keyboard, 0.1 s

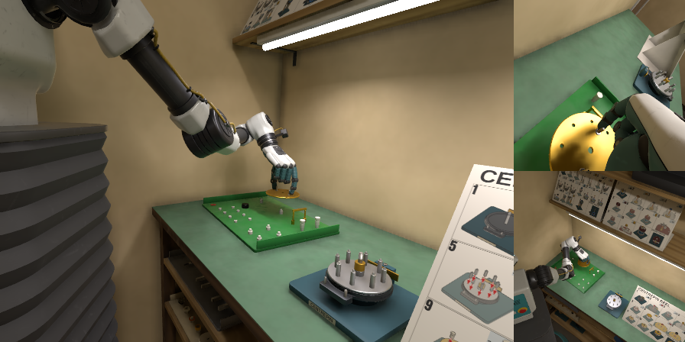R 93 223 896, 0 100 0, 66 0 -75, 39, tips 15 10 124, 15 83 125, 6 45 62, -10 43 56, -22 42 50. Base. Camera 323, 1 19 98, 100 -4 0

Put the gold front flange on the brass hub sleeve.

> x15
